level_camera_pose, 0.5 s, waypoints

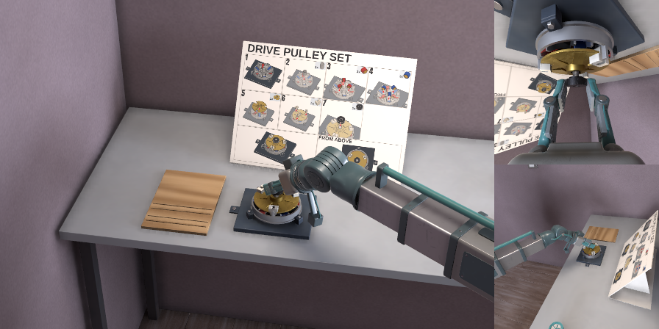R 63 1099 1464, -40 66 64, -85 0 -53, 31. Base. Camera 1185, 0 58 82, 100 0 0
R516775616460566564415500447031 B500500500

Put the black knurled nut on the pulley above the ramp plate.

R515776616499565576400500498000
